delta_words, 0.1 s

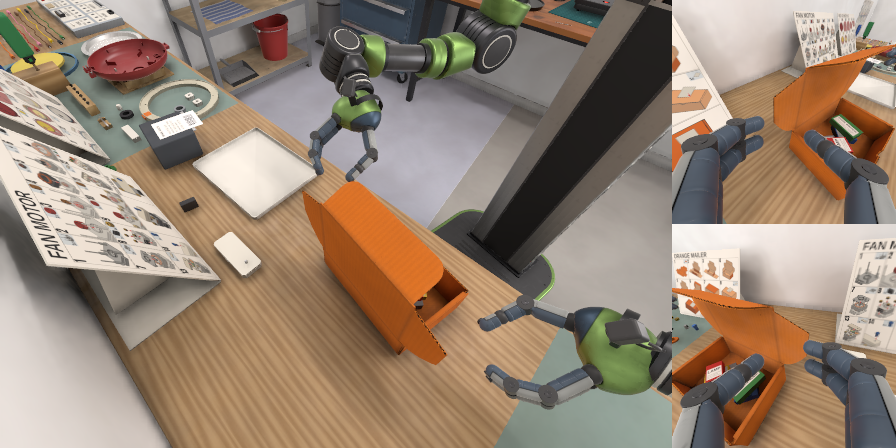R 1 387 407, -34 42 -84, -93 0 37, 43, tips 0 -31 146, 12 29 146, -12 30 147. L 202 406 107, -90 43 11, 12 0 99, 43, tips 0 31 145, 12 -30 146, -12 -30 146. Base. Camera 1391, 1 80 59, 100 -1 0

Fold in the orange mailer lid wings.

R left 46 down 29 near 19 tipaway 1 ccw 10 tipright 1 open 1t500500499i500500500m500501501 L left 47 down 14 near 6 ccw 1 close 1t500500500i500500500m500500500 B500500500
